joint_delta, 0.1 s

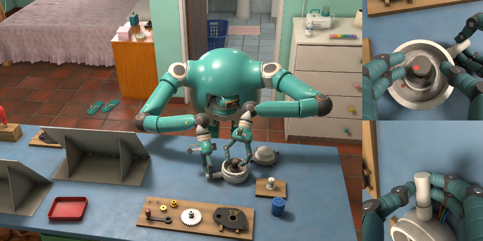R joints 88 46 -52 114 42 -86 -119, 577 -35 29, 58 19 -80, -76 -24 -61, 15, tips 0 -16 144, 12 16 145, -12 17 145. L joints 103 65 -70 131 -135 74 -14, 543 71 84, 67 -25 -70, -34 -94 1, 46, tips 0 32 145, 12 -31 147, -12 -32 147. Torso joints 360. Base. Camera 1775 84 1155, -81 -15 -57, -14 99 -6

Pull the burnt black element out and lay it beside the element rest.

R500500500500501499501485t500522490i500481492m500479490 L495499498501494499502491t500493499i500506499m500506499
